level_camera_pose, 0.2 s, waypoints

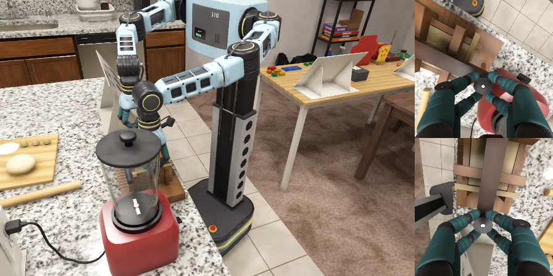R -230 565 897, 0 100 1, -83 1 -55, 8, tips 19 -14 131, 19 10 129, -19 12 130, -19 -13 130. L -136 565 684, 0 100 0, 77 0 -63, 13, tips 19 14 131, 19 -15 131, -19 -10 129, -19 9 129. Base. Camera 729, 3 56 83, 100 -5 0
R442641474500600501417501445008t500500500i500500500m500500500r500500500 L466641421500600500577500437013t500500500i500500500m500500500r500500500 B500500500

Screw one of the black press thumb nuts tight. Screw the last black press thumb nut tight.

R443641474500600501400500506000t500505498i500496498m500493497r500508497 L466641421501600500525500403000t500494498i500510496m500502499r500497499
